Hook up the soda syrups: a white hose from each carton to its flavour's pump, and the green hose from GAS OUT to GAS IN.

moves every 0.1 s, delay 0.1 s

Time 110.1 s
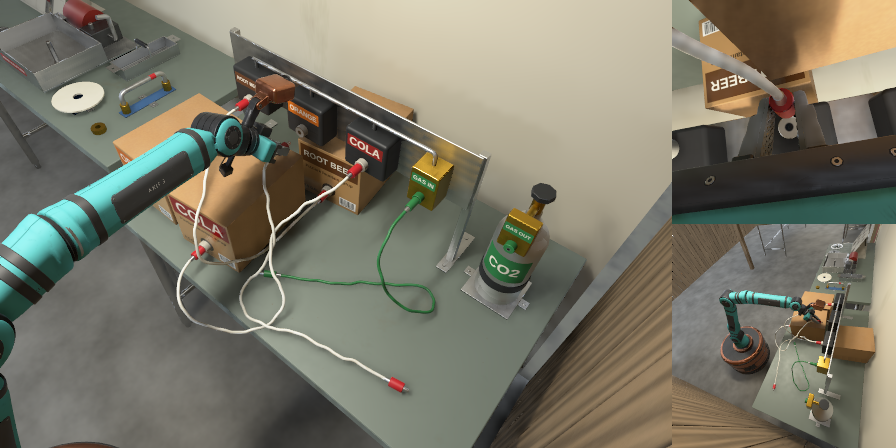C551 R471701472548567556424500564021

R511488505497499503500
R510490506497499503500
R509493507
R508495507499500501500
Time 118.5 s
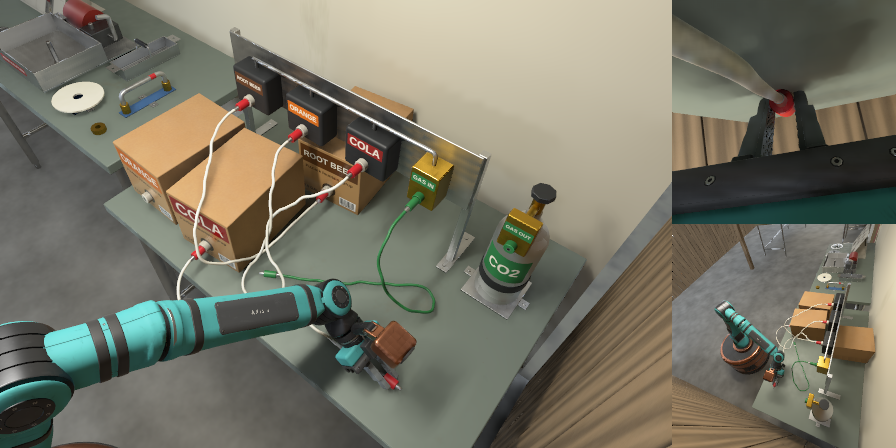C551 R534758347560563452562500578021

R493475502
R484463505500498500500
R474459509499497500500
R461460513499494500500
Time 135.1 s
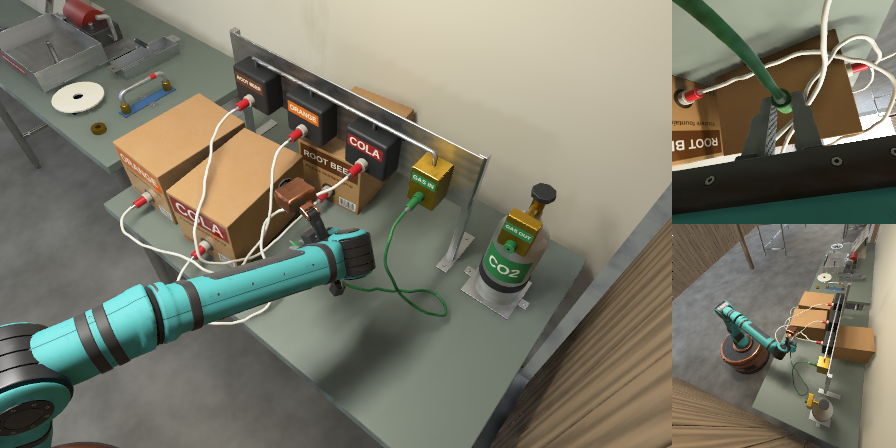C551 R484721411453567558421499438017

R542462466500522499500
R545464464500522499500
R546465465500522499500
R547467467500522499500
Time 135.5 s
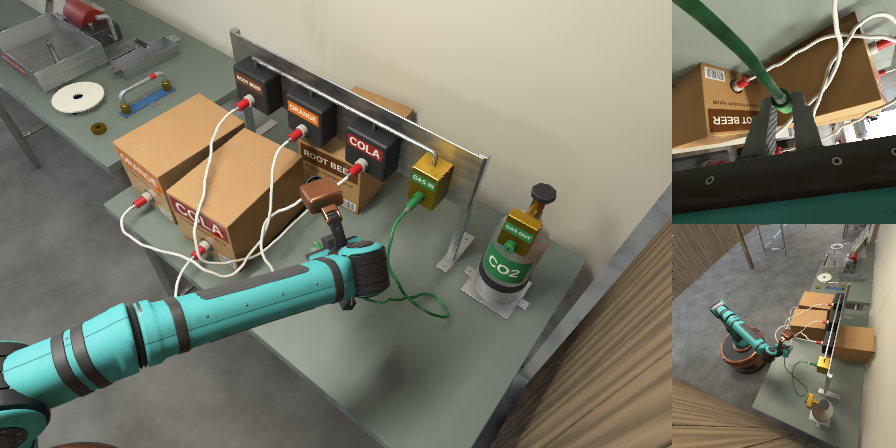C551 R499709400469567568408499460017

R549472471500522499500
R551476474500522499500
R553480477500523499500
R555483480500523499500
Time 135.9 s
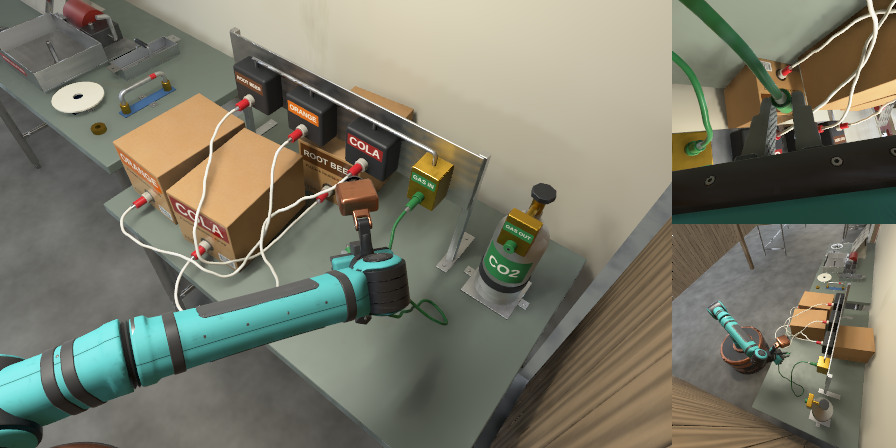C551 R516700390487567573401499484017

R557487483500523499500
R559491486500524499500
R560496489500524499500
R561498492500524499500
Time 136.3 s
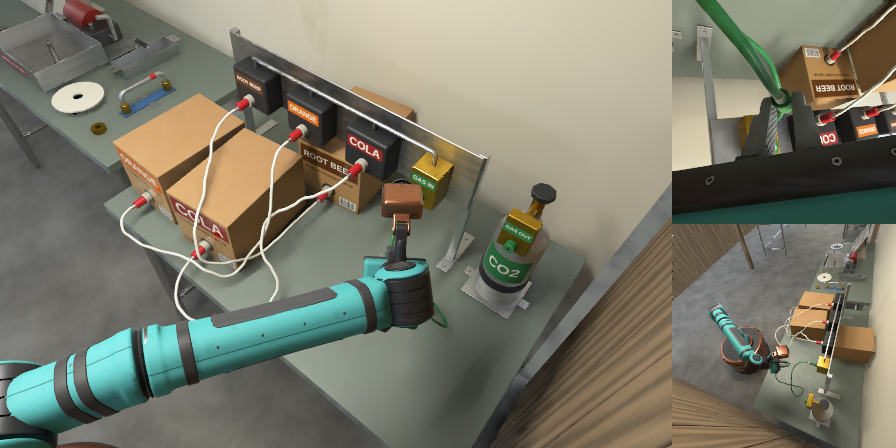C551 R535696385507567574401499511017

R563501494500524499500
R563502495499524499500
R563502495499524499500
R562502495500524499500
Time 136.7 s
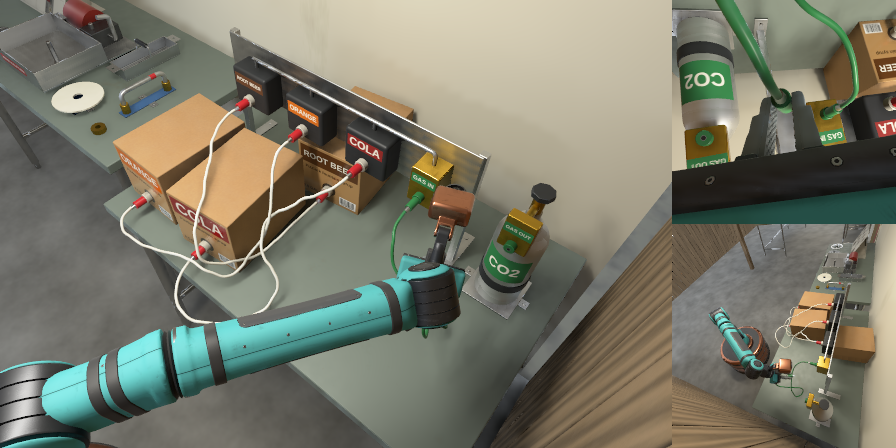C551 R556696383527567569407499537017

R559502495500523499500
R554502495500521498500
R544502496499517498500
R532502498499513499500
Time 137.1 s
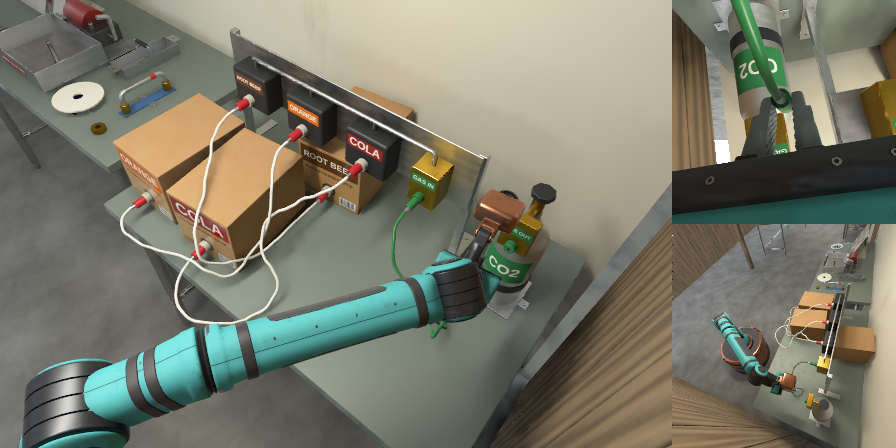C551 R575697381543567561419499559017

R518501500500508499500
hold
hold
hold
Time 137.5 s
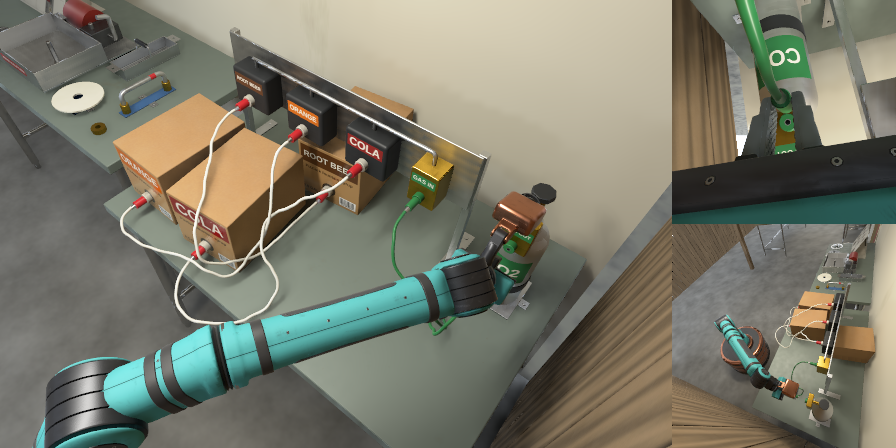C551 R580697381547567557423499564017

hold
R499500500
hold
R501497501
R505493503499500500500
R509491505
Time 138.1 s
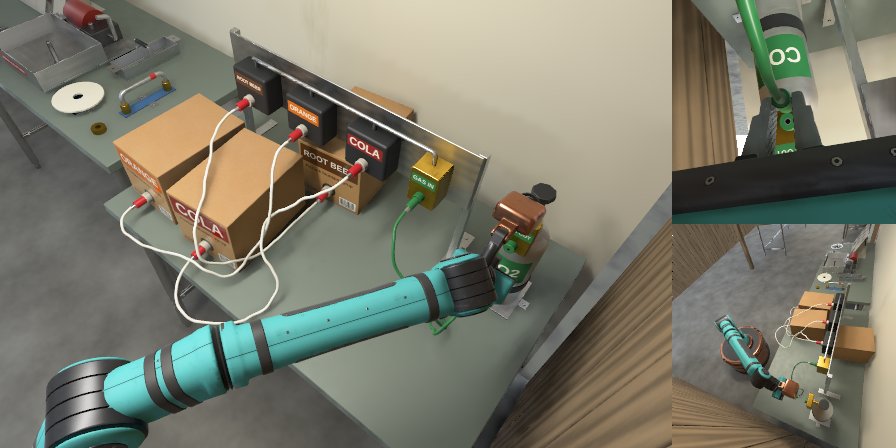C551 R581696381547567557423499564017

R510492507
R509495508
R507496508
R506498508
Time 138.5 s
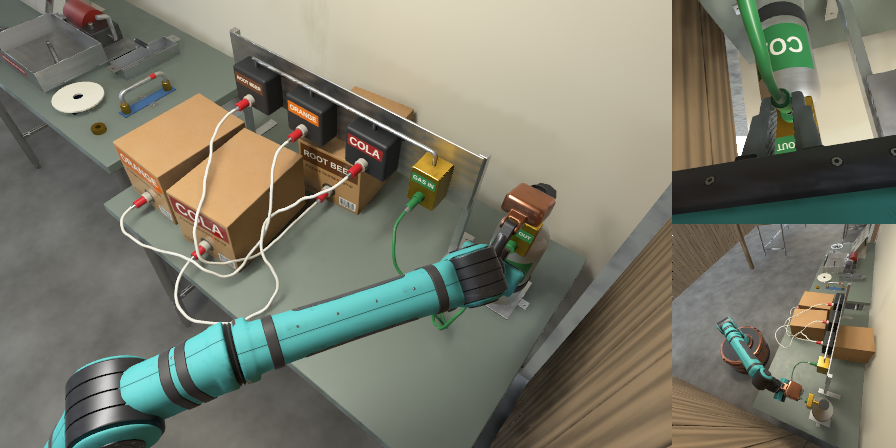C551 R584694383547567557423500564017

R505499507
R505500506
R504499506
R504499506
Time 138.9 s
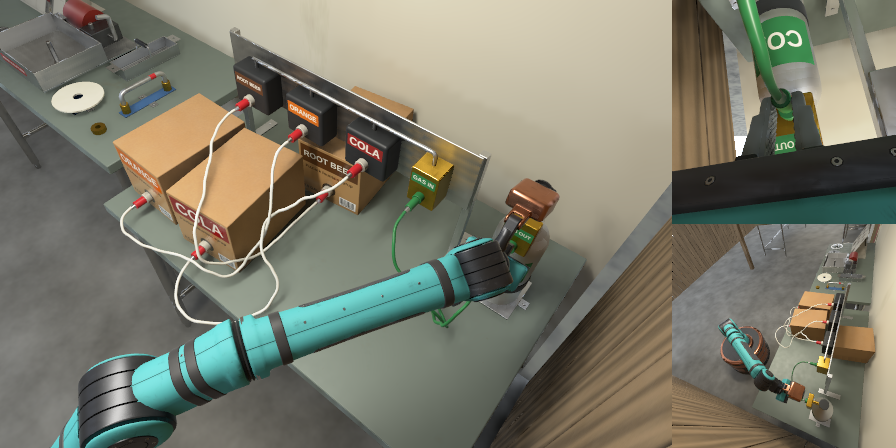C551 R586694386547567557423500564017

R504500507
R505500508
R506500508
R506500508
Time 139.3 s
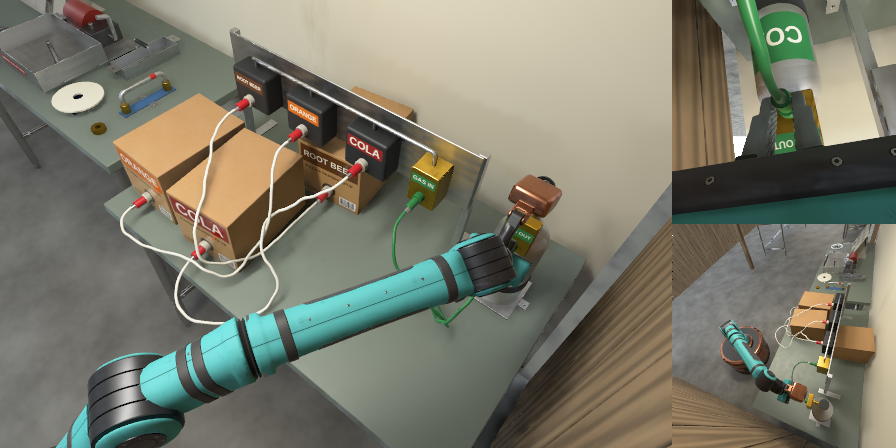C551 R588694387546568556423500564017

R506501508
hold
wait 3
R500500502
R498501499
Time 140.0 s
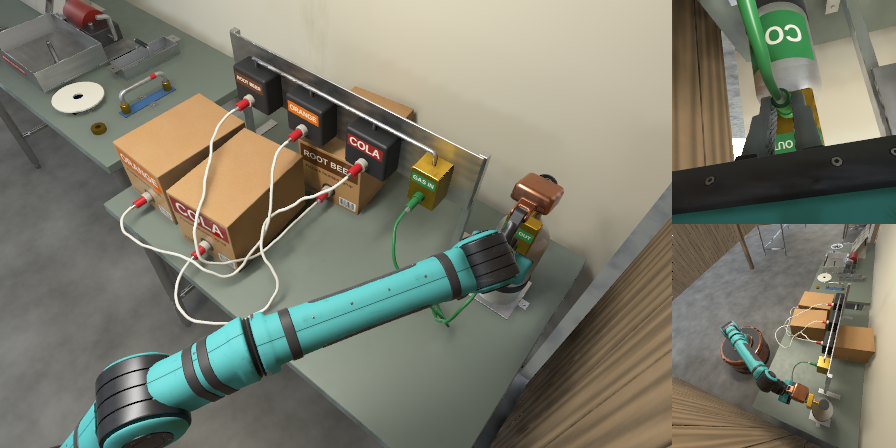C551 R588694388546569556423499564017

R497501498
hold
hold
hold
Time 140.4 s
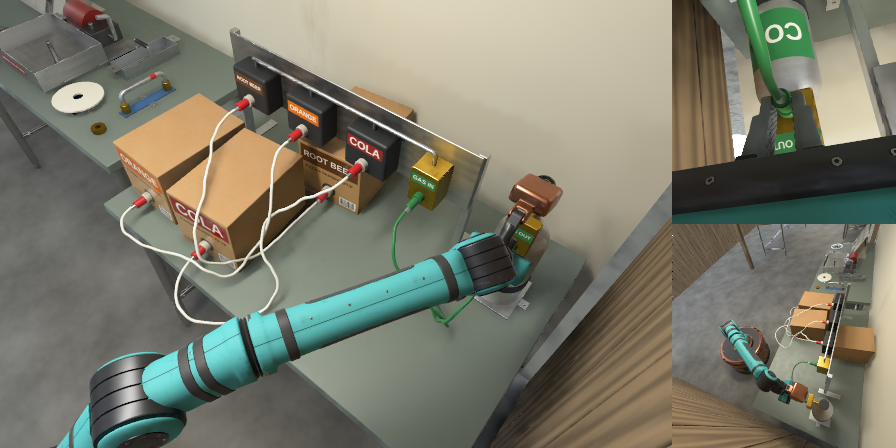C551 R588694388548567557423500564017

R498500500499499500540
R498498500499499500540
R495489496500500500540
R491478490500500500521
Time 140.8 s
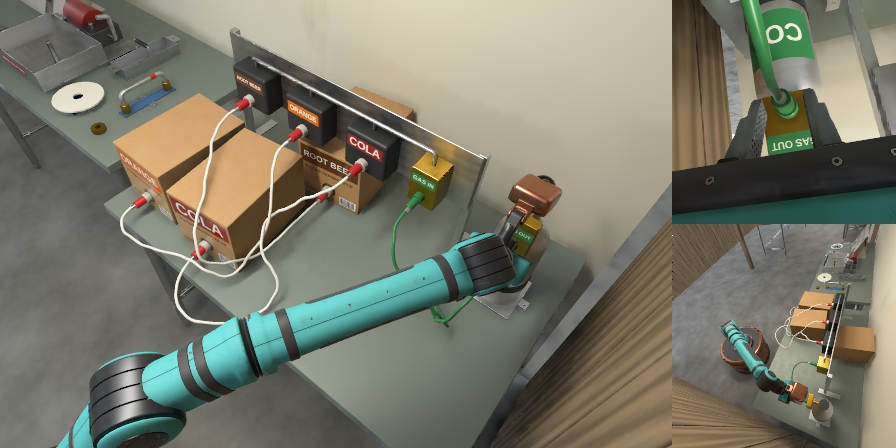C551 R588694388547567557423500564057

R485468484
R482463480
R477461474
R472459468
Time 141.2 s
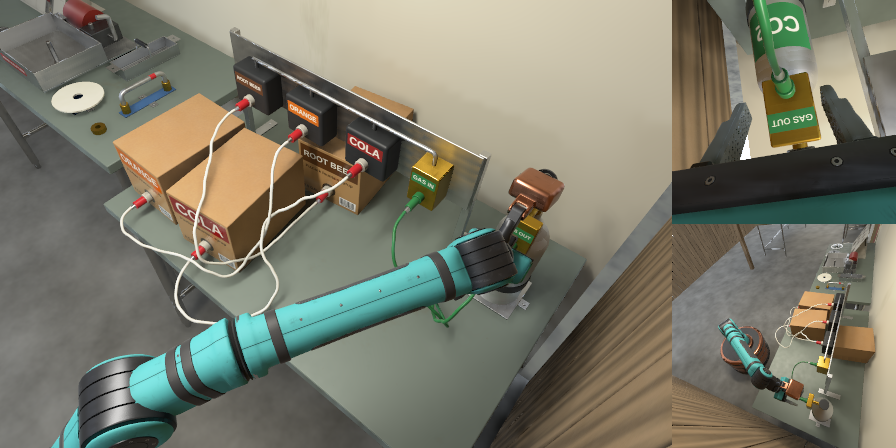C551 R584684383547567557423500564069

R468459464
R468462464
R474470470
R480479478
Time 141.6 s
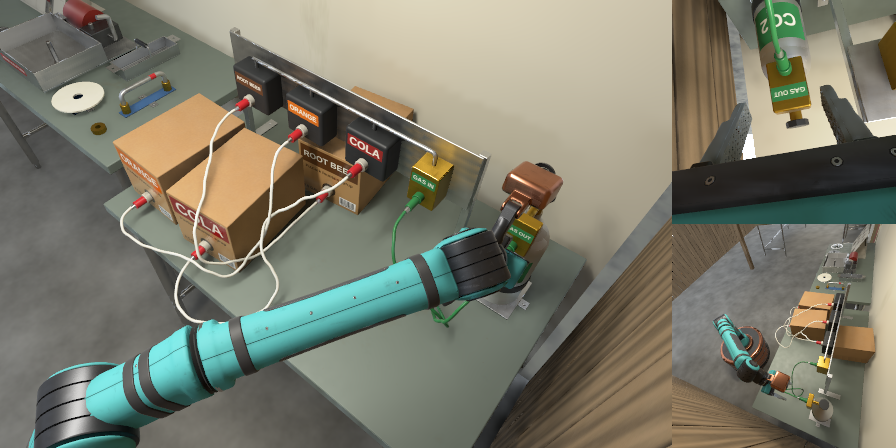C551 R574671371547567557423500564069

R488488488
hold
hold
hold
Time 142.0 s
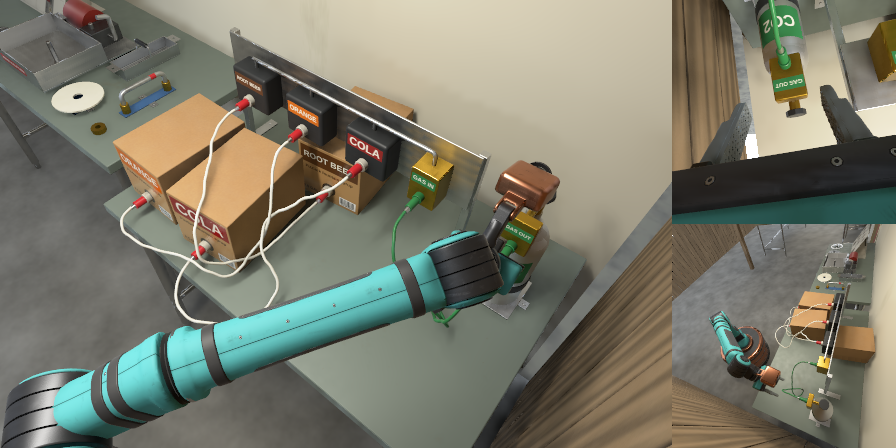C551 R571667367547567557423500564069

hold
hold
hold
hold
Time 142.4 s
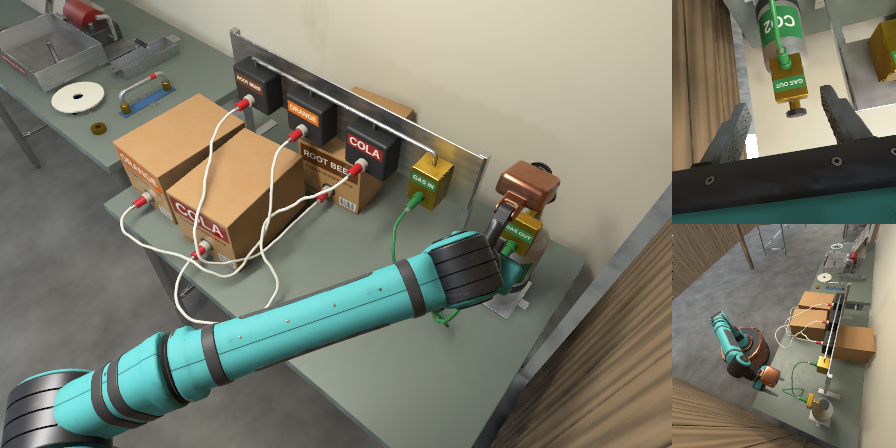C551 R571667367547567557423500564069

hold
hold
hold
hold
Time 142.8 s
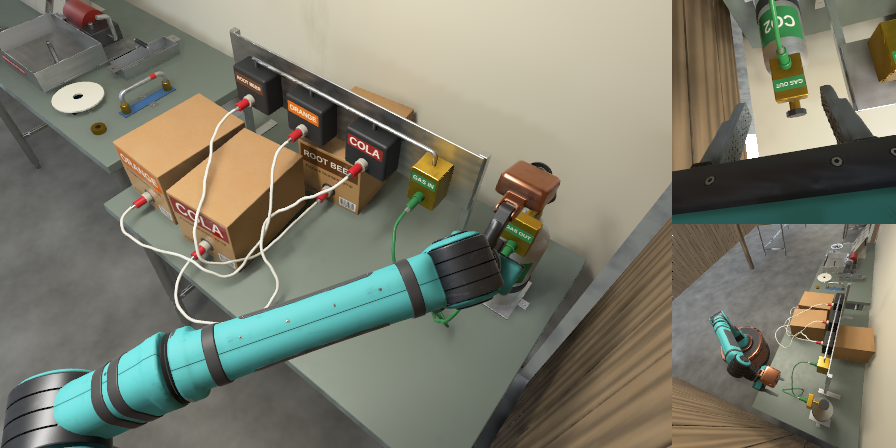C551 R571667367547567557423500564069

done
